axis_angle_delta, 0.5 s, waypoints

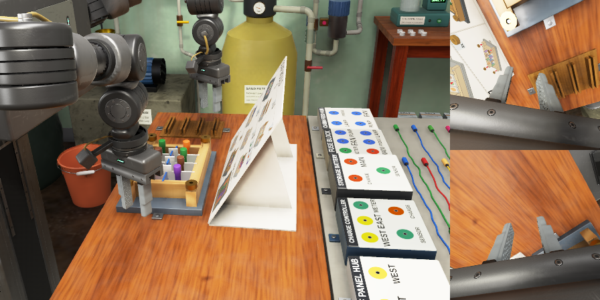R 397 -198 122, 0 0 -100, -94 33 0, 38. L 397 297 134, 0 -1 -100, -88 47 0, 38. Base. Camera 761 -886 624, -24 86 -45, 97 26 -2

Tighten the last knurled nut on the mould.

right position: 0.0 0.0 0.0
left position: -0.3 2.1 0.7; rotation: 0.83 0.55 -0.01 0.3
base: 0.0 0.0 0.0
